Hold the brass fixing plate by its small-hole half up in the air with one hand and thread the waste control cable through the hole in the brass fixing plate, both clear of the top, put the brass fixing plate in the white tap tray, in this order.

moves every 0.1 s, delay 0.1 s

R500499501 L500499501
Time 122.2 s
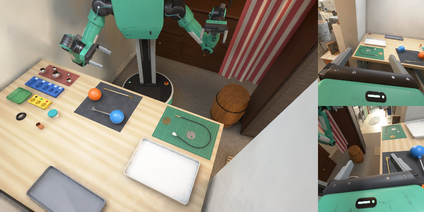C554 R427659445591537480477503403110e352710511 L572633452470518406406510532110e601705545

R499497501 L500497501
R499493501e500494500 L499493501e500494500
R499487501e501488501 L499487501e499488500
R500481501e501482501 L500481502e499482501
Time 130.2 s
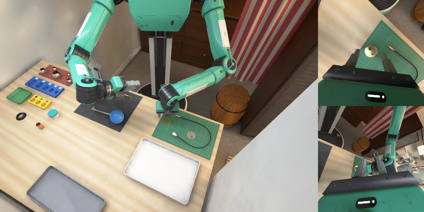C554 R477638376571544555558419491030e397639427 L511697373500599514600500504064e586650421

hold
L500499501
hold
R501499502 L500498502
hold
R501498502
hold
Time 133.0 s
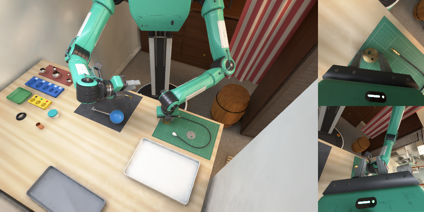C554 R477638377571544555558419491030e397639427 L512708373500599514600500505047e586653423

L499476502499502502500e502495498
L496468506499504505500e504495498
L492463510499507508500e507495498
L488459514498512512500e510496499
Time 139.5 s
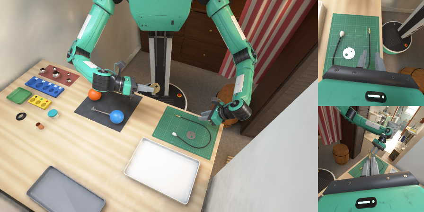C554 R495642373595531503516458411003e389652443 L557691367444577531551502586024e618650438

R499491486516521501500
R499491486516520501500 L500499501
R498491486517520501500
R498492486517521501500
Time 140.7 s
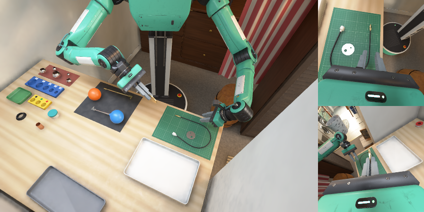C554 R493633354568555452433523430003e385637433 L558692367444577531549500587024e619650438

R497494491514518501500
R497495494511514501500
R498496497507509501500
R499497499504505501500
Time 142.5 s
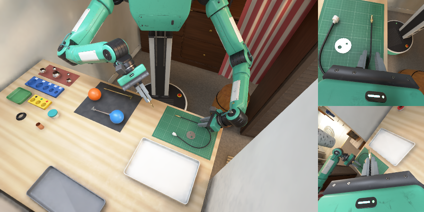C554 R492631349553567449416533456003e392631426 L558705367444577532549500587024e615654439

hold
hold
L500500501500500500476
hold
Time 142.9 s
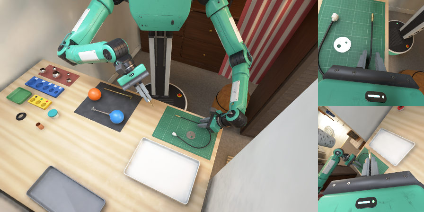C554 R492631349553567449416533456003e392631426 L558707367444576531548500588024e615654439

hold
hold
L499499502
L499496502
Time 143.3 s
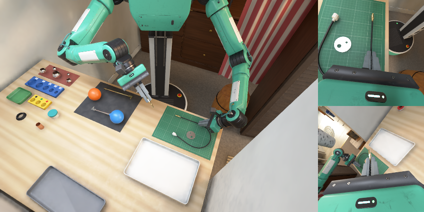C554 R492631349553567449416533456003e392631426 L558707367443576531548500588003e614654439

L499489501
L498480498
L496471494
L493462489
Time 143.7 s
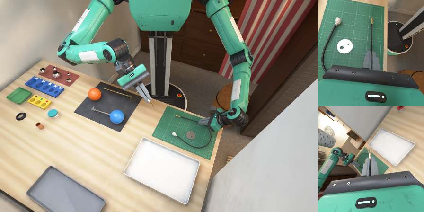C554 R492631349553567449416533456003e392631426 L557701366444576531548500588003e615653439

L491455486
L489452485
L489452485500499500500e490485480
L489451487501497500500e490486482
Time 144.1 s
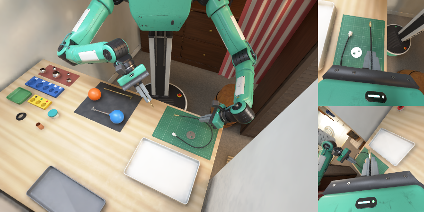C554 R492631349553567449416533456003e392631426 L554683359444577531548500588003e614647433

L489452489501495500500e492486484
L489452491501493500500e499480485
L488453493502493500500e503475487
L489453494502492500500
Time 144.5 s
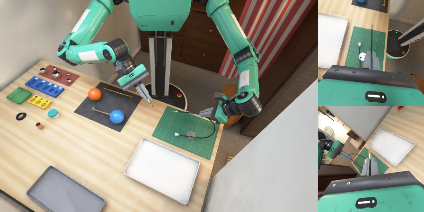C554 R492631349553567449416533456003e392632425 L549662354441576527540498592003e613640426

L488455496502491501500
L488459499502488501500
L489463504503485500500
L490467509504483500500
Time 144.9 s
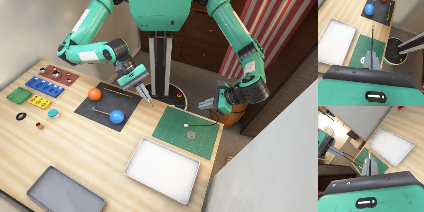C554 R492631349553567449416533456003e392631426 L544644352437575520525495597003e614633423

R500499502 L491469513504481500500
L491472515505480500500
L491473515505479501500
L491473515505479501500e508500506
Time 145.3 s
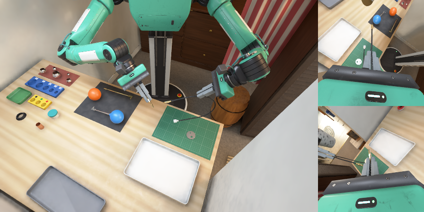C554 R492631349553567449416533456003e392632426 L540631357434575506496489599003e619632425

L491473515505479500500e506498504
L490474514505479500500
L490478511504482500500
R499499501499500501500 L489484508503486500500
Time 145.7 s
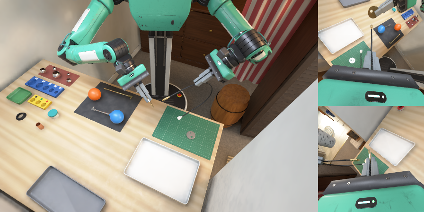C554 R492631349553567449416533456003e392631426 L536620363434575490466482592003e623631428

L488490503502490500500
R500499501 L487496499501495500500
L489500498
L493501498
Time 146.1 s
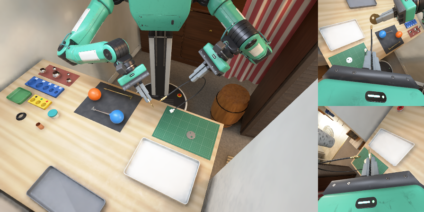C554 R492631349553568449416532456003e393631426 L531617363436575484455480587003e622629426

L496500499500499500500
hold
hold
hold
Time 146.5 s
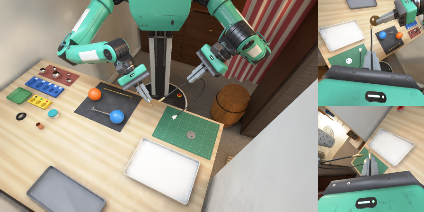C554 R492631349553568449416532456003e393631425 L530618363436575484454480586003e620629425

hold
R499499501
hold
hold
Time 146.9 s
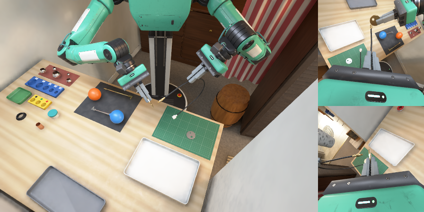C554 R492631349553568449416532456003e393631426 L530618363436575484454480586003e620629425

R499499502
hold
hold
hold
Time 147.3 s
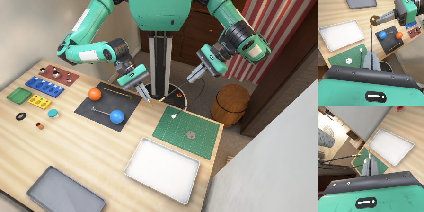C554 R492631349553568449416532456003e392631426 L530618363436575484454479586003e620629425

hold
hold
L498499501
L496498501
L493497500
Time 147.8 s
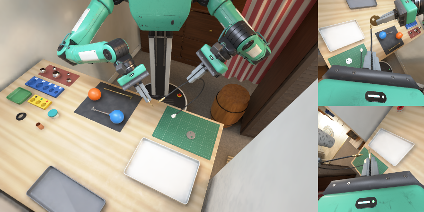C554 R492631349553568449416532456003e392631426 L530618362436575484454479586003e620629425

L491497500
L490497499
L490497499
L490499498
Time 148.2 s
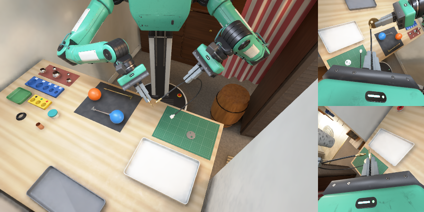C554 R492631349553568449416532456003e392631426 L526617362436575484454479586003e618629423

L491501497
L491502497
L491503497
L491503497
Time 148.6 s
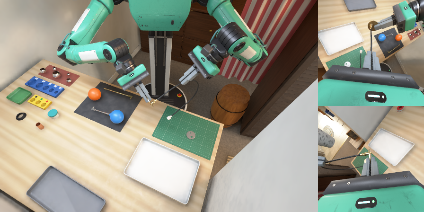C554 R492631349553568449416532456003e392631426 L522618360436575484454479586003e615628421

L490503496
L489504495
L487505494
L485506493
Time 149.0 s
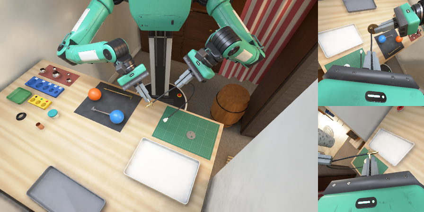C554 R492631349553568449416532456003e392631426 L518620357436575484454479586003e611629419

L483506492
L482506491
L482506491
L483506491
